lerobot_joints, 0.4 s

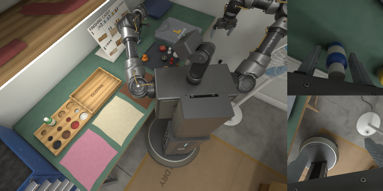R joints -46 144 60 103 -80 33 145, 515 -288 197, 0 0 -100, 10 -100 0, 110. L joints 109 10 -140 54 -61 41 -147, 691 281 37, 0 0 -100, -98 22 0, 54. Torso joints 586. Base. Camera -314 240 958, 46 2 -89, -4 -100 -4
{"right_j1.pos": -46.3, "right_j2.pos": 143.5, "right_j3.pos": 59.9, "right_j4.pos": 103.3, "right_j5.pos": -79.6, "right_j6.pos": 32.6, "right_j7.pos": 145.3, "right_grip.pos": 100, "left_j1.pos": 109.5, "left_j2.pos": 10.2, "left_j3.pos": -139.9, "left_j4.pos": 54.2, "left_j5.pos": -61.4, "left_j6.pos": 40.7, "left_j7.pos": -146.6, "left_grip.pos": 49, "t1.pos": 586.5, "forward.pos": 0.0, "left.pos": 0.0, "turn_left.pos": 0.0}

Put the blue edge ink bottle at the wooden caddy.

{"right_j1.pos": -46.3, "right_j2.pos": 143.5, "right_j3.pos": 59.9, "right_j4.pos": 103.3, "right_j5.pos": -79.6, "right_j6.pos": 32.6, "right_j7.pos": 145.3, "right_grip.pos": 100, "left_j1.pos": 109.5, "left_j2.pos": 10.3, "left_j3.pos": -139.8, "left_j4.pos": 54.5, "left_j5.pos": -61.4, "left_j6.pos": 40.6, "left_j7.pos": -146.6, "left_grip.pos": 44, "t1.pos": 586.4, "forward.pos": 0.3, "left.pos": 0.0, "turn_left.pos": 0.0}
